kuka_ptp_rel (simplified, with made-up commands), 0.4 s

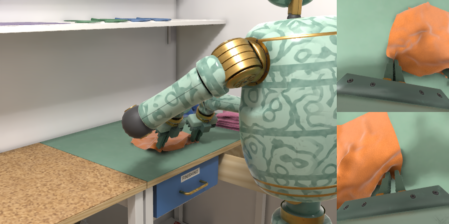R joints 47 12 -59 93 48 -113 106, 537 -62 817, 49 -10 -86, -20 -98 0, 12. L joints 59 32 -73 106 60 -100 103, 523 124 833, 49 2 -87, 4 -100 1, 2. Torso joints 308. Base. Camera -598 1001 1312, 75 -61 -24, -63 -78 0

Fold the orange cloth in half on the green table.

R: PTP_REL {A1 0.04, A2 -0.14, A3 -0.06, A4 -0.32, A5 0.07, A6 -0.13, A7 -0.12}
R: GRIP(9.0)
L: PTP_REL {A1 0.01, A2 -0.02, A3 0.00, A4 -0.06, A5 0.00, A6 0.04, A7 -0.04}
L: GRIP(3.7)
